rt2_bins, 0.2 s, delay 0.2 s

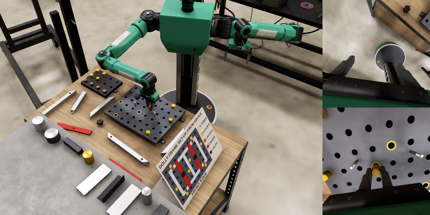R 593 -121 76, 1 0 -100, -41 -91 0, 23. L 382 335 331, 0 0 -100, 0 -100 0, 110. Base. Camera 1780 252 1411, -66 -17 -74, -22 97 -3

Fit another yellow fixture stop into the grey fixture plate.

0 128 128 120 128 128 128 255 128 128 128 128 128 128 0 128 128 128
